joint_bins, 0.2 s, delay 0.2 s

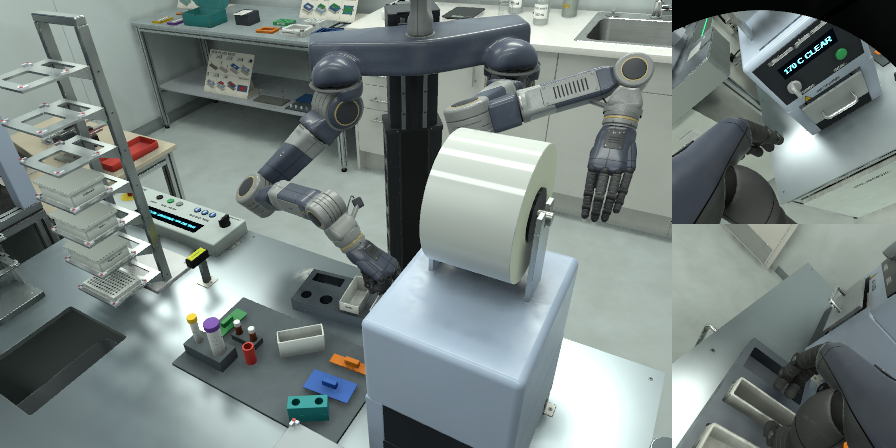R joints 66 51 -85 108 70 -71 -29, 426 -145 74, 2 0 -100, 45 89 1, 31, tips 15 24 124, 24 70 125, 6 70 125, -10 40 66, -21 39 59. L joints -28 99 69 103 -65 -116 -94, 462 270 305, 0 0 -100, -87 50 0, 96, tips 15 12 123, 21 -106 124, 4 -106 125, -13 -107 122, -28 -104 102. Torso joints 565. Base. Camera 1340 -207 898, -82 -2 -57, 3 100 -8

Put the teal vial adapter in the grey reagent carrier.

124 134 135 120 127 130 139 107 128 128 128 128 128 128 128 128 128 128 128 128 128 128 128 128 128 128 128 128 128 128 255 128 128 128 128 128 128 128 128 128 128 128 128 128 128 128 128 128 128 128
